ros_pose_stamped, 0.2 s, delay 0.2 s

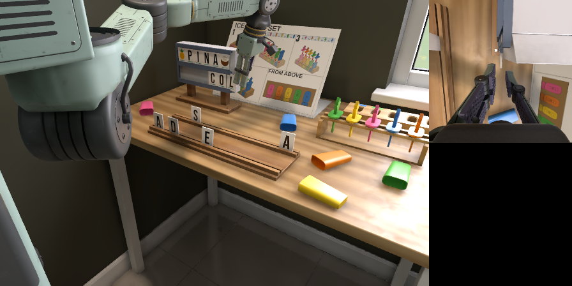R 822 294 127, -4 25 -97, 97 24 2, 17. Camera 123 -398 426, 56 68 -48, 76 -65 -2
pose: {position: {x: 0.8223, y: 0.2937, z: 0.1273}, orientation: {x: -0.609, y: -0.783, z: -0.086, w: 0.094}}
gripper: {position: 0.0170}

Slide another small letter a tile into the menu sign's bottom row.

pose: {position: {x: 0.8092, y: 0.2427, z: 0.1299}, orientation: {x: -0.614, y: -0.762, z: -0.193, w: -0.076}}
gripper: {position: 0.0176}
